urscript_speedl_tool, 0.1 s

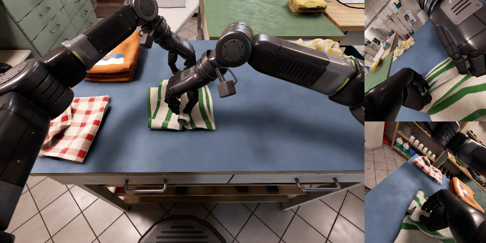R -1 388 316, 0 100 0, -100 0 7, 8, tips 15 36 124, 21 59 125, 4 59 125, -12 59 122, -28 59 109. L -1 389 472, 0 100 0, -100 0 -4, 12, tips 15 -33 124, 21 -60 125, 4 -60 125, -12 -61 122, -28 -62 109. Base. Head 0 49. Camera 1305, 0 82 58, 100 0 0

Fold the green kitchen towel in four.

speedl(in_tool([0.000, 0.000, 0.000, 0.00, 0.00, 0.00]), a=5) # right
rq_move(220) # right
set_thumb([-0.001, -0.012, -0.003]) # right
set_index([0.000, 0.011, -0.001]) # right
set_middle([0.000, 0.000, 0.000]) # right
set_ring([0.000, 0.009, 0.000]) # right
set_little([0.000, 0.015, 0.000]) # right
speedl(in_tool([0.000, 0.000, 0.000, 0.00, 0.00, 0.00]), a=5) # left
rq_move(221) # left
set_thumb([-0.004, 0.011, -0.003]) # left
set_index([0.001, -0.010, -0.001]) # left
set_middle([0.000, -0.012, 0.001]) # left
set_ring([0.000, 0.000, 0.000]) # left
set_little([-0.004, -0.016, 0.000]) # left
set_base([0.000, 0.000, 0.00])
set_head([0.00, 0.00])
